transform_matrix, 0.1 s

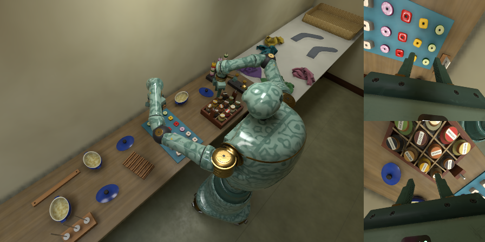R 435 -195 1045, 0 -1 -100, -78 63 -1, 48. L 602 179 1020, -1 1 -100, 99 10 -1, 44. Base. Camera -35 600 1958, 41 -41 -82, -68 -73 2
right matrix: -0.630 -0.776 0.004 0.435 -0.776 0.630 -0.007 -0.195 0.003 -0.007 -1.000 1.045; gripper: 0.048
left matrix: -0.104 0.995 -0.011 0.602 0.995 0.104 0.005 0.179 0.006 -0.011 -1.000 1.020; gripper: 0.044
base: 0.000 0.000 0.000

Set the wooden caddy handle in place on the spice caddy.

right matrix: -0.630 -0.776 0.003 0.434 -0.776 0.630 -0.006 -0.195 0.003 -0.006 -1.000 1.045
left matrix: -0.061 0.998 -0.004 0.630 0.998 0.061 0.015 0.205 0.016 -0.003 -1.000 1.025
